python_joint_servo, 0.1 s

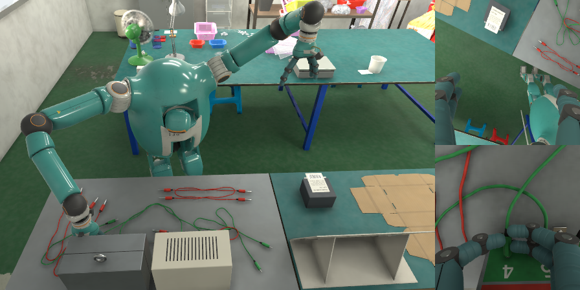R joints 81 88 -100 92 97 -52 -50, 440 -485 38, 7 -2 -100, 36 93 1, 2, tips 0 -11 129, 12 8 129, -12 10 131. L joints 154 84 -112 79 -57 115 -66, 396 383 522, 0 0 -100, 0 -100 0, 126, tips 0 75 145, 12 -74 147, -12 -74 147. Torso joints 471. Base. Camera 1159 -350 1052, -67 35 -65, 45 89 2
right.servo_j([1.415, 1.539, -1.745, 1.609, 1.692, -0.905, -0.866])
right.gripper.move(0.002)
right.move_thumb(0.000, -0.011, 0.129)
right.move_index(0.012, 0.008, 0.129)
right.move_middle(-0.012, 0.010, 0.131)
left.servo_j([2.694, 1.466, -1.956, 1.371, -0.997, 2.012, -1.157])
left.gripper.move(0.126)
left.move_thumb(0.000, 0.075, 0.145)
left.move_index(0.012, -0.074, 0.147)
left.move_middle(-0.012, -0.074, 0.147)
torso.move(0.471)
base.move(0.000, 0.000, 0.000)

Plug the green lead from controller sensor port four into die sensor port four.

right.servo_j([1.412, 1.509, -1.731, 1.543, 1.719, -0.915, -0.907])
right.gripper.move(0.000)
right.move_thumb(0.000, 0.013, 0.109)
right.move_index(0.012, -0.011, 0.116)
right.move_middle(-0.012, -0.013, 0.115)
left.servo_j([2.689, 1.459, -1.957, 1.365, -0.996, 2.009, -1.159])
